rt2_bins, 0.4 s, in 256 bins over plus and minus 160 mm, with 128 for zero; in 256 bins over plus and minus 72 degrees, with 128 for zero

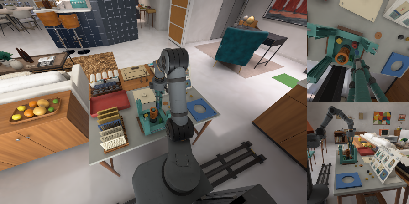R 556 -123 216, -1 0 -100, 86 -51 0, 12. Base. Camera 13 140 853, 62 -25 -74, -37 -93 0

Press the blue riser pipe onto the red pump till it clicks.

0 134 134 106 128 128 128 255 128 128 128
